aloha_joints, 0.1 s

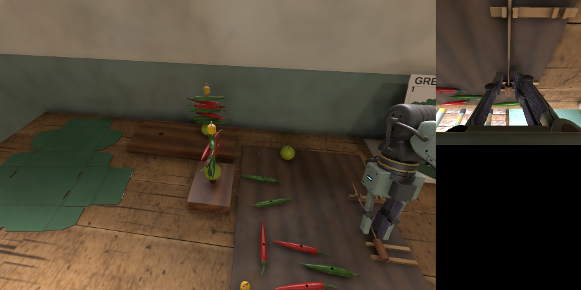R joints 89 109 -93 101 -68 104 11, 543 -306 894, -35 0 -94, 1 -100 0, 21. Torso joints 619. Base. Camera 240 12 1357, 75 11 -65, 15 -99 0
[1.546, 1.902, -1.621, 1.759, -1.188, 1.813, 0.184, 0.18, 0.619, 0.000, 0.000, 0.000]

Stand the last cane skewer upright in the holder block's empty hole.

[1.547, 1.901, -1.620, 1.759, -1.187, 1.812, 0.189, 0.18, 0.619, 0.000, 0.000, 0.000]
